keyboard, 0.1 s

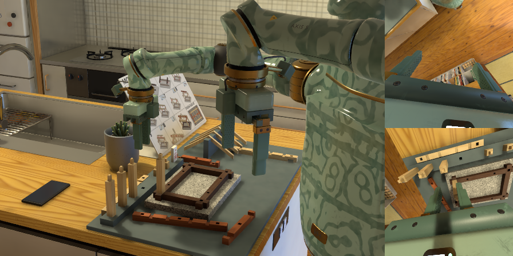R -130 537 1348, 0 100 -1, 40 1 92, 31. L 87 353 837, 0 100 0, 35 0 -94, 110. Base. Camera 732, 0 34 94, 100 -1 0

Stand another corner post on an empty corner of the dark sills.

R> a5 f8 w1
